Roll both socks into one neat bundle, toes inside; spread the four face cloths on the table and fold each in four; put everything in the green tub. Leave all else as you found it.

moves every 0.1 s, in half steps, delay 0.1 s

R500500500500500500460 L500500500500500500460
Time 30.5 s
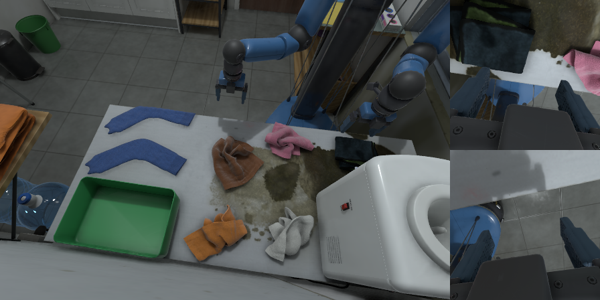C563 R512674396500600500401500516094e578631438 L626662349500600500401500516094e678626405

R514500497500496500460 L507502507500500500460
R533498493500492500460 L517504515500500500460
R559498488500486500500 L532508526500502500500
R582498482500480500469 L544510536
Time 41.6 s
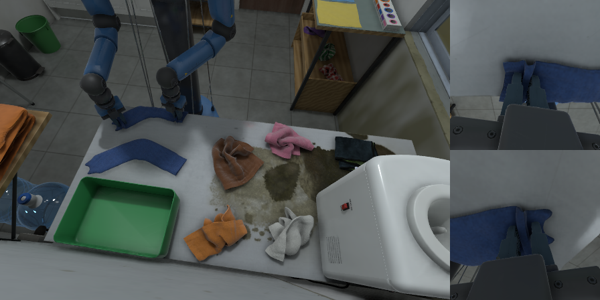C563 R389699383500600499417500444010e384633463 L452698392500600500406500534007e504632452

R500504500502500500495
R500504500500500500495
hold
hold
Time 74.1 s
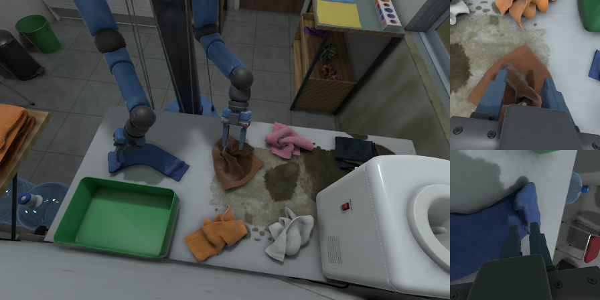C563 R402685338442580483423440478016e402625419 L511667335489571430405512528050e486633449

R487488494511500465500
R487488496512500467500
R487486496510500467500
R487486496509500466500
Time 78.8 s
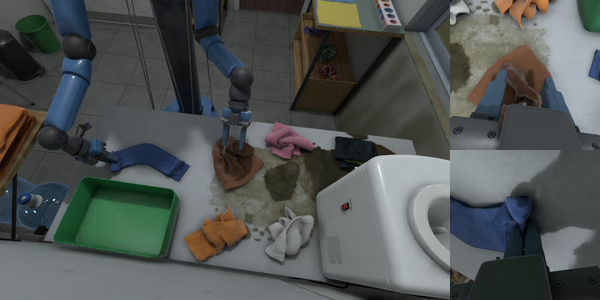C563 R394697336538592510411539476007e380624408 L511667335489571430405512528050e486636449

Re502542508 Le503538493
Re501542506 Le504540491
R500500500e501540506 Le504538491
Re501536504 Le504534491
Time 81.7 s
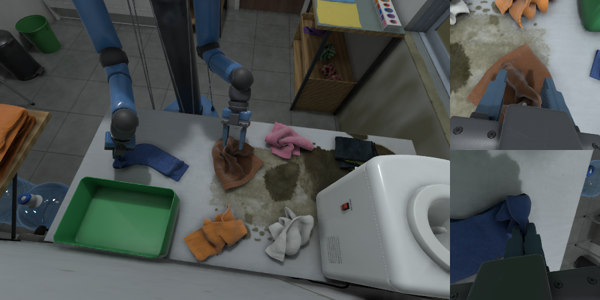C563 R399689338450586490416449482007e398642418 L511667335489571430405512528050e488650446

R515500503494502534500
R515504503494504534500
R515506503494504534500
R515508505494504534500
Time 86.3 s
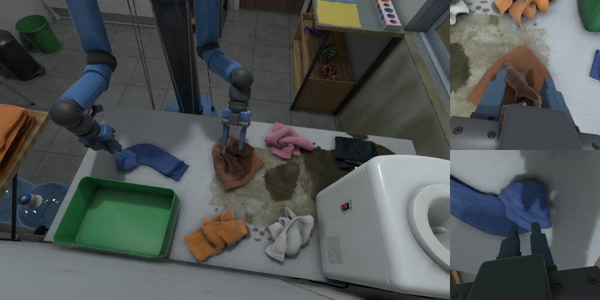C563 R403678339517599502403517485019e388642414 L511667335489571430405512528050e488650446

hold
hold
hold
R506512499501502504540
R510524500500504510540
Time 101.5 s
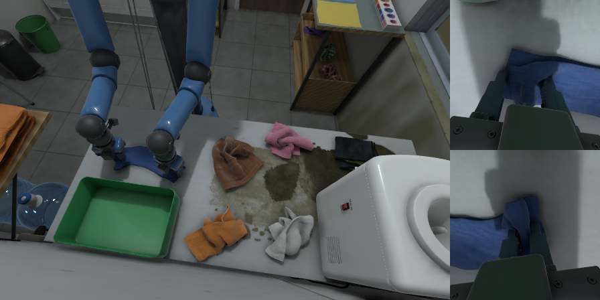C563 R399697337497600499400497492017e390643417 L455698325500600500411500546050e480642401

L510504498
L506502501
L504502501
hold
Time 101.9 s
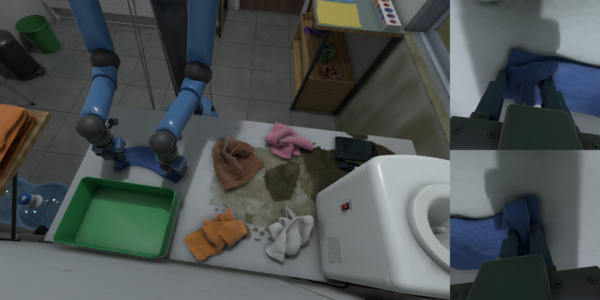C563 R399697337497600499400497492017e390643417 L457698324500600500411500546050e480642401

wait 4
R502498500501496506500
R504494501499492515500
R506492501496494523500
R508490500497498527500
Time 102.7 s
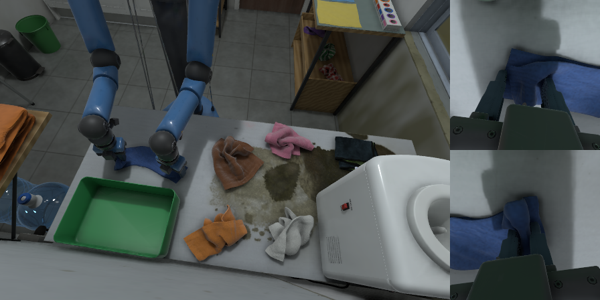C563 R399696338492600499401492489017e391643417 L457698324500600500411500546050e480642401

R512490500498500529500
R512492500495500527500
R513496502496500521500
R511498502499500515500
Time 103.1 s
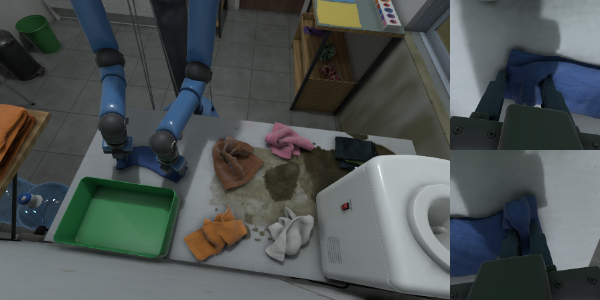C563 R402695338470595496405469489017e397642417 L457698324500600500411500546050e480642401

R506498501500500508500
hold
hold
hold
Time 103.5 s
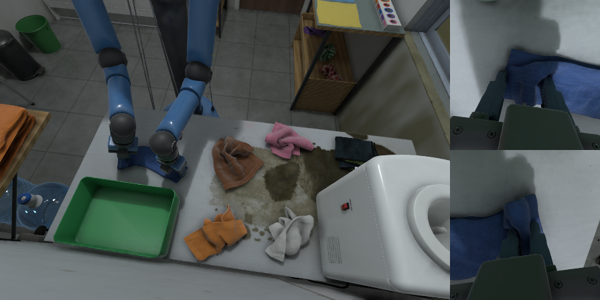C563 R403694338465593496407464489017e398641416 L457698324500600500411500546050e480642401

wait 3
R504500501501500494531
R511500502503500485500
R521502502504500477500
R531504502503500475500
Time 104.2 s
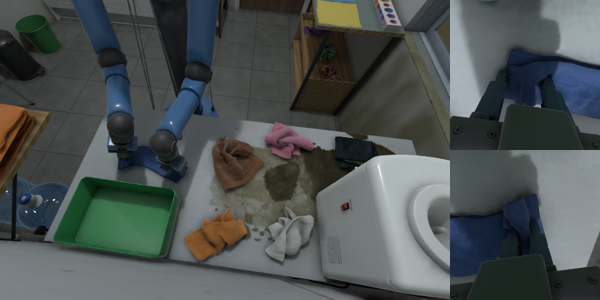C563 R404694338470595496405470489017e397642416 L457698324500600500411500546050e480642401

R531504504504500477500
R525504503502500481500
R515506503501500485500
R509504502502500489500
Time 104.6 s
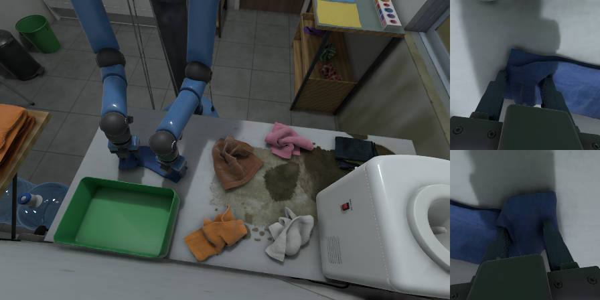C563 R410695339486599498402486488048e396642416 L457698324500600500411500546050e480642401

R504502501501500494500
hold
hold
hold
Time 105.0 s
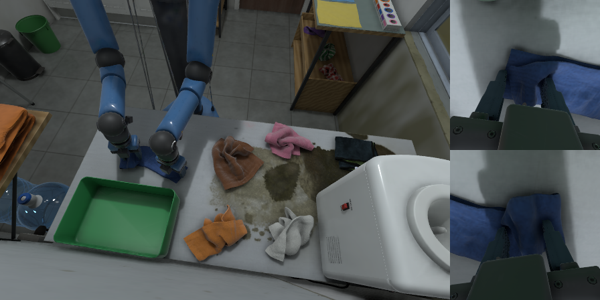C563 R411696339491600499401491488048e395642417 L457698324500600500411500546050e480642401

hold
R500498498501500494500
R500496498501500485500
R500496500504500477500
R500494500504500471500
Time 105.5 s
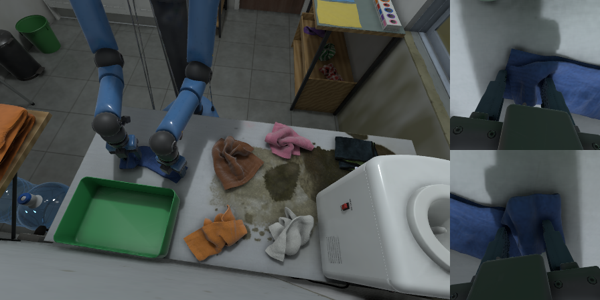C563 R411695339499600500401499488048e394642417 L457698324500600500411500546050e480642401

R500492500504500469500
R500492500504500469500
R500494500504500469500
R498494498504500469500
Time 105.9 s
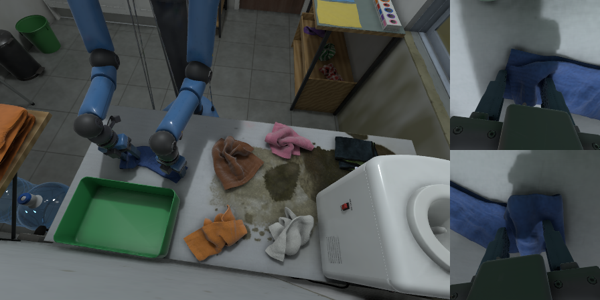C563 R411693339525597503404525489048e389643417 L457698324500600500411500546050e480642401

R498494498504500469500
R498494498504500469500
R498494500503500475500
R498496500502500481500
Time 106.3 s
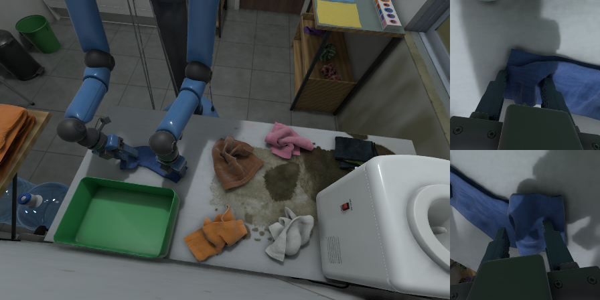C563 R411692339546589505412546489048e385642416 L457698324500600500411500546050e480642401

hold
hold
R502500500
hold
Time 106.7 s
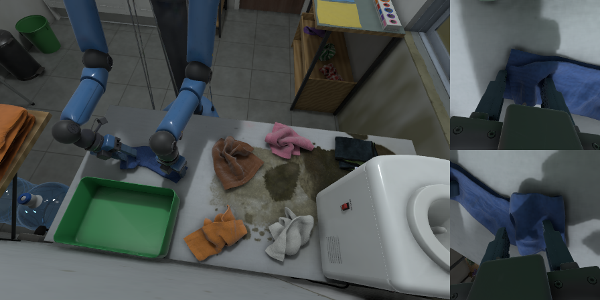C563 R411692339550587506414550490048e384642415 L457698324500600500411500546050e480642401

hold
hold
hold
R502502500
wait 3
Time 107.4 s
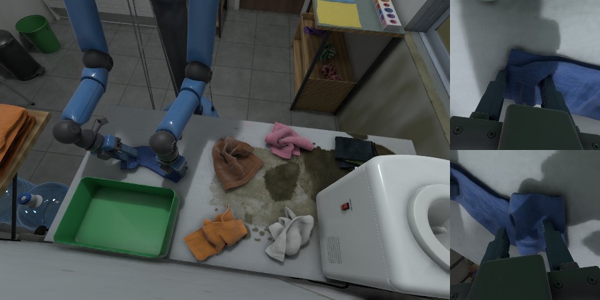C563 R411692339549587506414550490048e384642415 L457698324500600500411500546050e480642401

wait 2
R500500500500500500460
R498502500500500500460
R492506500500500500460
R487508498
R483510497500500500460
R483510497
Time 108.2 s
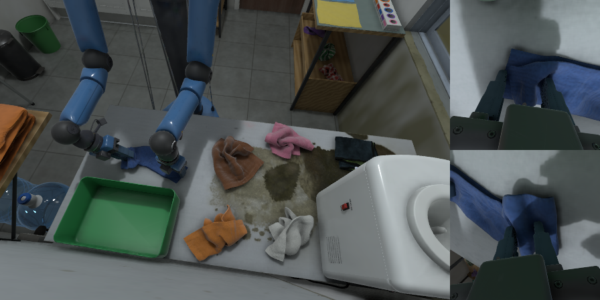C563 R409693339549587506414550490019e383642415 L457698324500600500411500546050e480642401

R489506498
R494504499
hold
hold
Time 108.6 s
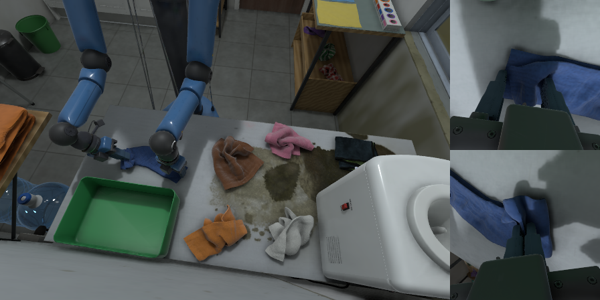C563 R407695338550587506414550490007e383642415 L457698324500600500411500546050e480642401

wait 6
R498496500499500506500
R496492503499498515500
R496488503497498525500
R495486503494496534500
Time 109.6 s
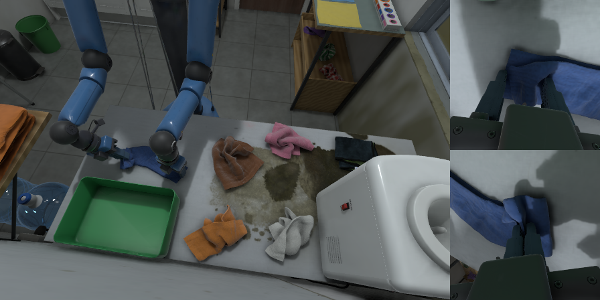C563 R406694339543590506410543489007e384642416 L457698324500600500411500546050e480642401

R492484502495496536500
R490484502495496536500
R490488500495498536500
R488492500495500536500
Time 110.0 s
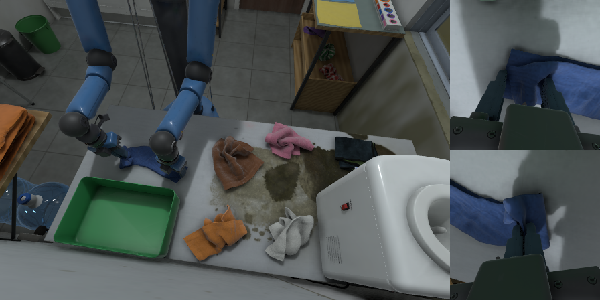C563 R404691339521598503403521485007e387643417 L457698324500600500411500546050e480642401

R487496498495500536500
R487498498495500536500
R485498497495500536500
R485498497495500536500
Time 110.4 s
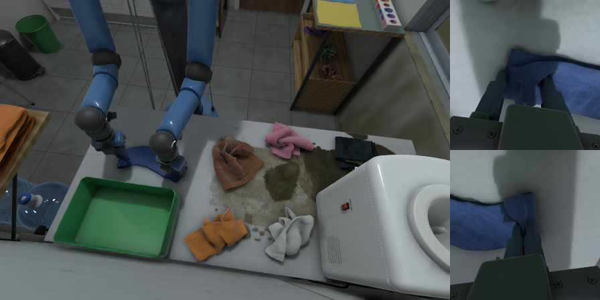C563 R401689339490600498402490485006e393643418 L457698324500600500411500546050e480642401

R489502498495500536500
R494506499494500534500
R498510498495500527500
R502510500495500517500
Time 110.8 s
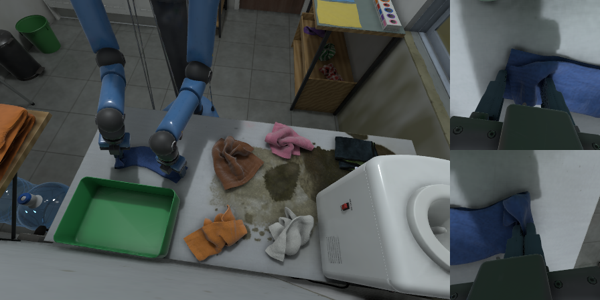C563 R399690339465594495407465486006e397642418 L457698324500600500411500546050e480642401

R502506500498498509500
hold
hold
hold
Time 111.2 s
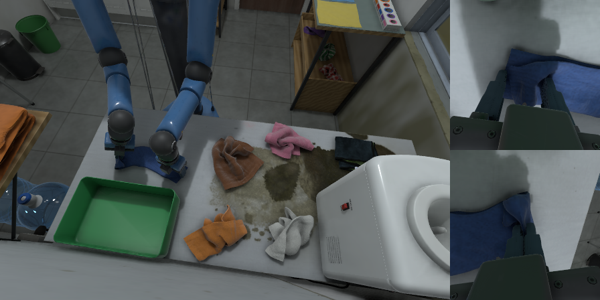C563 R399691339460591493410459486006e397642418 L457698324500600500411500546050e480642401

hold
R504504501500502498500
R506508501501502496500
R513512502502500491500
R517514503504500487500
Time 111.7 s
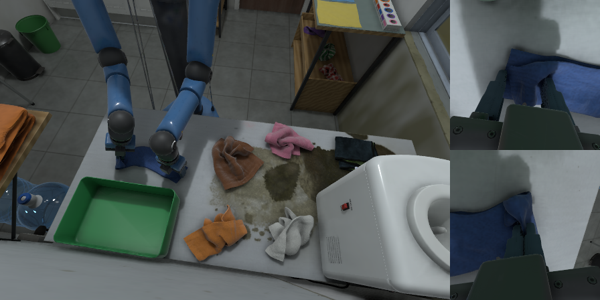C563 R400693339462592494409462486006e397642418 L457698324500600500411500546050e480642401

R515514503503500485500
R511510502501500485500
R506506501502500489500
hold
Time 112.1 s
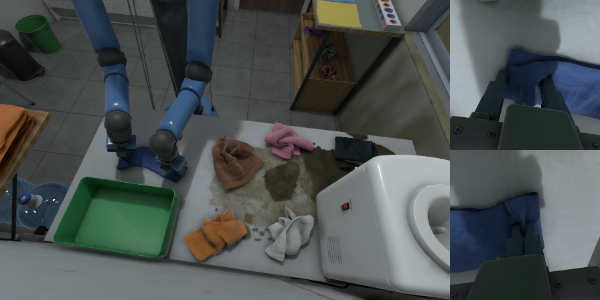C563 R403695339472596496405472486006e396643418 L457698324500600500411500546050e480642401

hold
hold
hold
L500484500500500500510
L500466500498500500500
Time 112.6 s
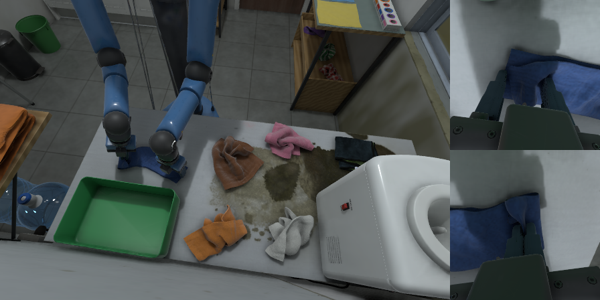C563 R403695339473596496405472486006e396643418 L457698324500600500411500546050e480642401

L500456498488502502500
R500500500 L500454498476504503500
R500498502 L500456500472506502500
R500496502 L500458500469510498500
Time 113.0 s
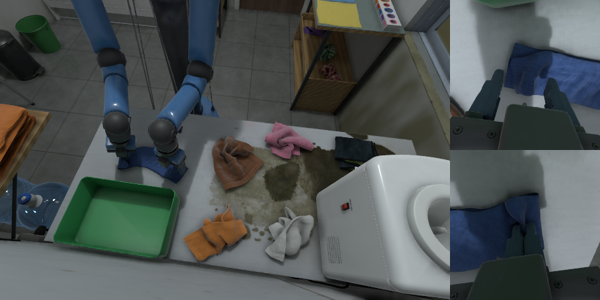C563 R403695339473596496405472486006e396643418 L457688324498599488412504547060e481644405

R500496500499500496500 L501462504472516493500
R500496500500502492500 L500464508475520489500
R500492500502504489500 L498466513478522484500
R502490500502504487500 L495470515480524482500
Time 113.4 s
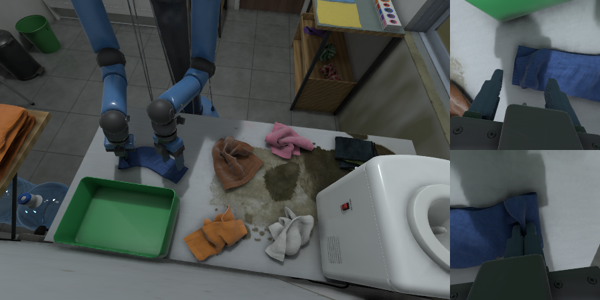C563 R404694339477597496404476486006e395643418 L457680325501595468419520556060e483647415

R504486499502504487500 L495476517482524481500
R504484501502506487500 L496478519482524481500
R504484501502506487500 L494480520484524479500
R506482501502504487500 L493484518486524478500
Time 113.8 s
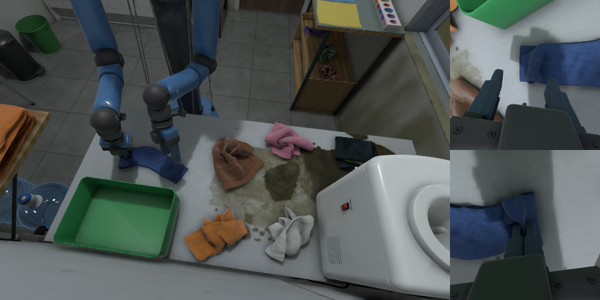C563 R404690339487599498401487490006e394643417 L456674330508588453438541566060e485650425

R506482499502504487500 L493488518487524478500
R506482499502504487500 L493488518489524476500
R506480501502504487500 L493490516491524475500
R506480501500504490500 L491494514491524475500
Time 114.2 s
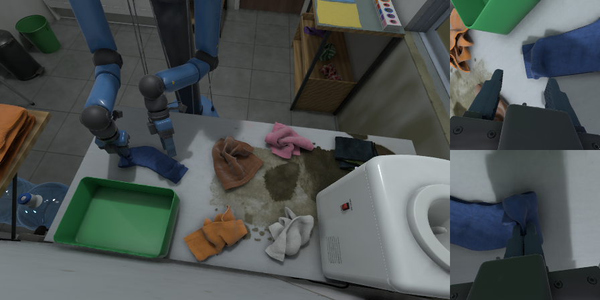C563 R406687339495600499400495493006e393642417 L455671333513582444456555571060e486650429

R506482501500504490500 L491496514491524475500
R506482501502504489500 L491494514491524475500
R506482501502502489500 L491494516493524475500
R506484499500502490500 L489494514493522475500
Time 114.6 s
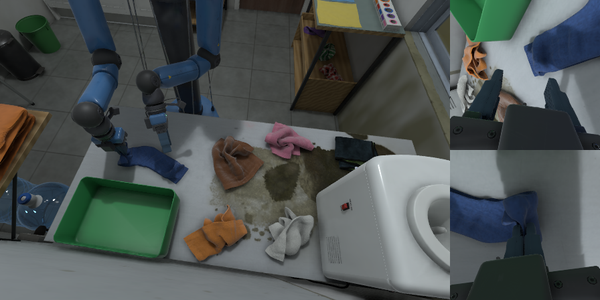C563 R407683339503600500400503496006e392642416 L452670336517575436482566573060e489651433

R506484499500504492500 L489494514493522475500
R506484501500504492500 L487494515493524473500
R506486501500504490500 L487494515493524473500
R504486501500502490500 L487496515493522473500
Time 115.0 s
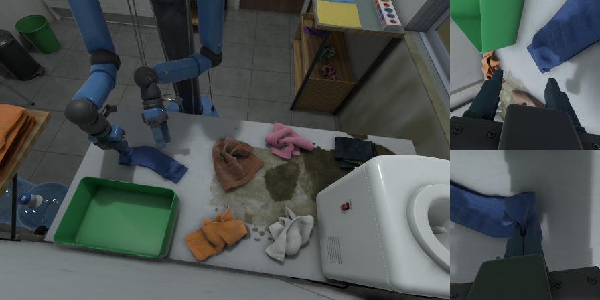C563 R409679339511599500401511498006e391642416 L449669340520567428512571569060e492651437

R504486501500502492500 L486496513493522475500
R504488501500504492500 L486494513493522475500
R504488501500504492500 L486494513493522473500
R506488501500502492500 L486496513493522473500
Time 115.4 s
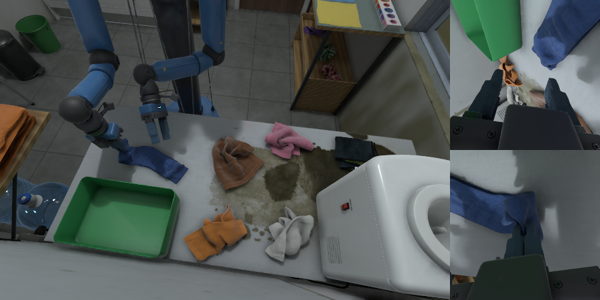C563 R409677339516599500401516500006e390642415 L447668343520559422534570562060e494651439

R506490499500502490500 L484496513493520473500
R504490499500504490500 L484496513492520471500
R504492501500504492500 L484496513490520471500
R504492501500504492500 L486496511491520473500
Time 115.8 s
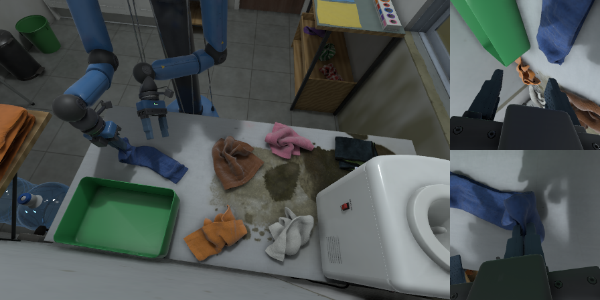C563 R410674339523597499403523503006e389642415 L443667345519550416558564551060e496651441

R504492501500502490500 L486494511493520473500
R504492499498502490500 L486496511492520471500
R504492499498504492500 L484496511490518471500
R504492501500504492500 L484496509490516471500
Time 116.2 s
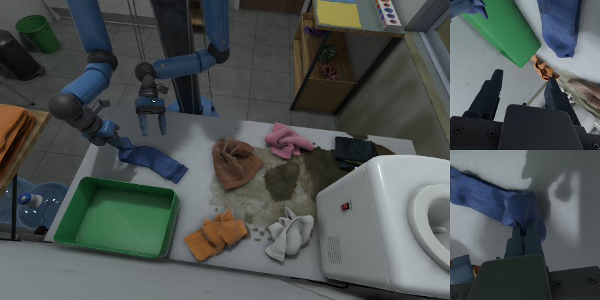C563 R411673339530595498405530505006e388642416 L440666348515539409579550535060e499650442

R502494502500502490500 L484496509492518471500
R502494500500502490500 L485498509492518469500
R504492499500504492500 L485498509490516469500
R506492499498504492500 L483498507490516469500
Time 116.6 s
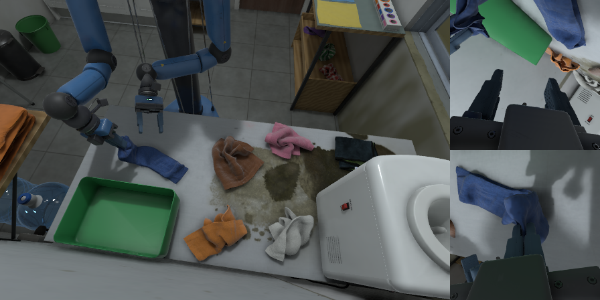C563 R412671339536593498407536506006e387643416 L437665350512531406591534523060e501650442

R504492501498504490500 L483498507490516469500
R504492501500504490500 L485498509490514469500
R504492501500504490500 L484500509490514469500
R504494501498502490500 L483502507490514469500
